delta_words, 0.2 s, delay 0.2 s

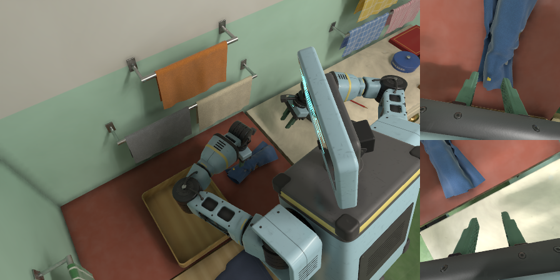R 316 1110 833, -33 94 -11, -30 1 95, 40. L 87 1132 647, 0 100 -1, 54 -1 -84, 40. Base. Camera 1220, -3 83 55, 100 3 0

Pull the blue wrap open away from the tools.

R tipaway 0 L left 15 near 7 tipaway 0 open 1 B500500500
